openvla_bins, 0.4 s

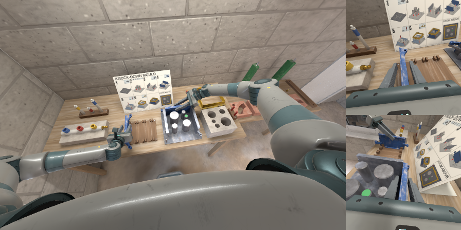R 28 -60 896, -81 42 41, -16 -83 53, 33. L -326 82 804, -13 -37 92, 99 -14 8, 43. Base. Head -9 57. Camera 1617, 0 -54 -84

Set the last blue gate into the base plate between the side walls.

128 128 128 128 128 128 65 129 128 128 128 127 129 7 128 128 128 128 128
